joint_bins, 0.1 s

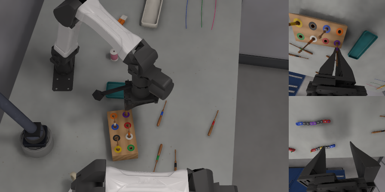R joints 0 27 70 85 90 0, 399 -296 127, -3 1 -100, 0 100 1, 75. L joints 39 15 95 70 90 46, 281 83 87, -1 0 -100, -13 99 1, 6. Camera 301 -699 1375, 2 54 -84, 100 -2 2

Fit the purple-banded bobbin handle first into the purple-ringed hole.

128 128 128 128 128 128 255 128 127 134 121 128 128 0
